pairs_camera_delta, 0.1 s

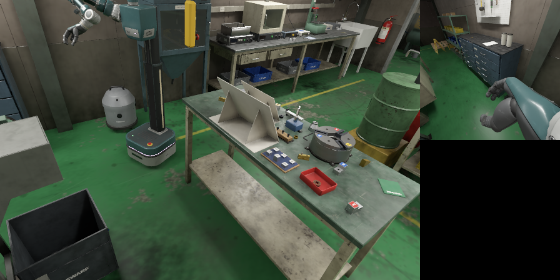R -897 -621 1596, -28 96 -1, -92 -26 30, 40, tips 15 19 125, 24 74 125, 6 74 125, -10 40 66, -21 39 59. Base. Camera 1618, 6 -82 -58

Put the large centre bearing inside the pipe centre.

position x=-2 y=+1 z=+0 rotation rx=+0.1 ry=+0.1 rz=+0.0 grip=+1 thumb thumb_x=+0 thumb_y=+0 thumb_z=+0 index index_x=+1 index_y=-1 index_z=+0 middle middle_x=+0 middle_y=-1 middle_z=+0 ring ring_x=+0 ring_y=+0 ring_z=+0 little little_x=+0 little_y=+0 little_z=+0 | base forward=+29 left=-9 turn_left=+4.8
